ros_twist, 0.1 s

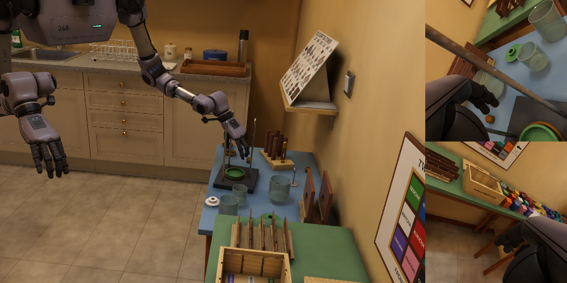R 346 -284 320, 2 -5 -100, 100 2 2, 96, tips 15 -12 123, 26 105 124, 5 106 125, -16 106 122, -40 102 103. L 425 455 147, 3 25 -97, -98 17 2, 92, tips 15 7 124, 25 -100 125, 5 -100 125, -11 -41 66, -27 -38 59. Base. Camera 1230 -672 792, -58 70 -40, 76 65 5

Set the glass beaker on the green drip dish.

right_twist: {linear: {x: 0.000, y: 0.000, z: 0.000}, angular: {x: 0.00, y: 0.00, z: 0.00}}
right_gripper: {position: 0.096}
right_thumb: {thumb_x: 0.000, thumb_y: 0.000, thumb_z: 0.000}
right_index: {index_x: 0.000, index_y: 0.000, index_z: 0.000}
right_middle: {middle_x: 0.000, middle_y: 0.000, middle_z: 0.000}
right_ring: {ring_x: 0.000, ring_y: 0.000, ring_z: 0.000}
right_little: {little_x: 0.000, little_y: 0.000, little_z: 0.000}
left_twist: {linear: {x: 0.004, y: 0.001, z: 0.229}, angular: {x: 0.00, y: 0.00, z: 0.00}}
left_gripper: {position: 0.092}
left_thumb: {thumb_x: 0.000, thumb_y: 0.000, thumb_z: 0.000}
left_index: {index_x: 0.000, index_y: 0.000, index_z: 0.000}
left_middle: {middle_x: 0.000, middle_y: 0.000, middle_z: 0.000}
left_ring: {ring_x: 0.000, ring_y: 0.000, ring_z: 0.000}
left_little: {little_x: 0.000, little_y: 0.000, little_z: 0.000}
cmd_vel: {linear: {x: 0.000, y: 0.000}, angular: {z: 0.00}}
